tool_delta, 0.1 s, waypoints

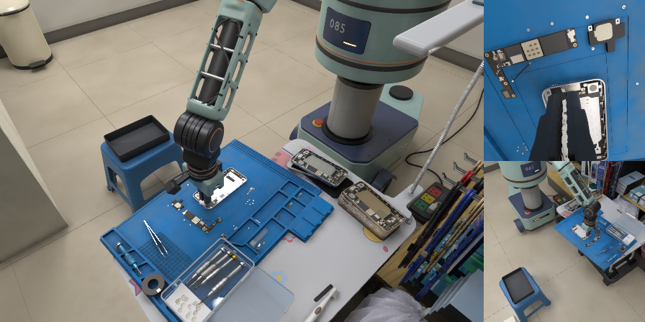R -96 650 496, -4 100 4, -72 -5 69, 5. Camera 1083, -1 71 70, 100 1 0

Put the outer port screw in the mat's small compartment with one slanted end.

R500500503500500500502
